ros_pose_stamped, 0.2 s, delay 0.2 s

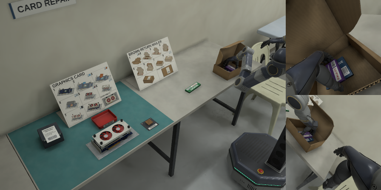R 367 -323 969, 22 6 -97, 94 26 23, 96, tips 15 -12 123, 21 106 124, 4 106 125, -13 106 122, -28 105 102. L 518 -70 835, 0 0 -100, -100 8 0, 91, tips 15 8 124, 21 -98 126, 3 -98 126, -13 -98 122, -27 -89 109. Base. Camera -362 1643 1988, 59 -50 -63, -65 -76 0
right_pose: {position: {x: 0.3669, y: -0.3234, z: 0.9694}, orientation: {x: 0.601, y: 0.791, z: 0.090, w: 0.069}}
right_gripper: {position: 0.0960}
right_thumb: {thumb_x: 0.0152, thumb_y: -0.0122, thumb_z: 0.1226}
right_index: {index_x: 0.0209, index_y: 0.1058, index_z: 0.1241}
right_middle: {middle_x: 0.0041, middle_y: 0.1064, middle_z: 0.1255}
right_ring: {ring_x: -0.0126, ring_y: 0.1064, ring_z: 0.1218}
right_little: {little_x: -0.0280, little_y: 0.1046, little_z: 0.1021}
left_pose: {position: {x: 0.5178, y: -0.0698, z: 0.8355}, orientation: {x: -0.678, y: 0.735, z: 0.001, w: 0.001}}
left_gripper: {position: 0.0907}
left_thumb: {thumb_x: 0.0152, thumb_y: 0.0080, thumb_z: 0.1241}
left_index: {index_x: 0.0206, index_y: -0.0978, index_z: 0.1256}
left_middle: {middle_x: 0.0035, middle_y: -0.0977, middle_z: 0.1256}
left_ring: {ring_x: -0.0126, ring_y: -0.0981, ring_z: 0.1217}
left_little: {little_x: -0.0268, little_y: -0.0894, little_z: 0.1091}
base: {forward: 0.0000, left: 0.0000, turn_left: 0.000}

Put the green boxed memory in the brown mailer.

right_pose: {position: {x: 0.3671, y: -0.3235, z: 0.9693}, orientation: {x: 0.601, y: 0.791, z: 0.089, w: 0.070}}
right_thumb: {thumb_x: 0.0146, thumb_y: -0.0116, thumb_z: 0.1230}
right_index: {index_x: 0.0211, index_y: 0.1055, index_z: 0.1244}
right_middle: {middle_x: 0.0040, middle_y: 0.1062, middle_z: 0.1247}
right_ring: {ring_x: -0.0126, ring_y: 0.1066, ring_z: 0.1217}
right_little: {little_x: -0.0282, little_y: 0.1043, little_z: 0.1022}
left_pose: {position: {x: 0.5170, y: -0.0697, z: 0.8421}, orientation: {x: -0.678, y: 0.735, z: -0.003, w: 0.003}}
left_gripper: {position: 0.0945}
left_thumb: {thumb_x: 0.0152, thumb_y: 0.0081, thumb_z: 0.1241}
left_index: {index_x: 0.0206, index_y: -0.1015, index_z: 0.1256}
left_middle: {middle_x: 0.0035, middle_y: -0.1010, middle_z: 0.1254}
left_ring: {ring_x: -0.0126, ring_y: -0.1011, ring_z: 0.1216}
left_little: {little_x: -0.0280, little_y: -0.1004, little_z: 0.1041}
